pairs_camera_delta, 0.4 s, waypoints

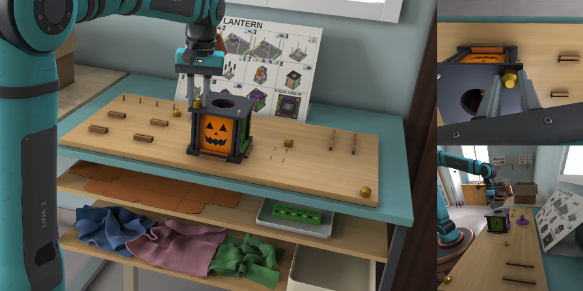R -50 -109 1231, -7 89 44, -100 -8 1, 24. Camera 607, 7 -90 -44

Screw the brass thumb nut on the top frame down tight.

position x=+0 y=+1 z=-1 rotation rx=-4.3 ry=+54.4 rz=+26.4 grip=-24
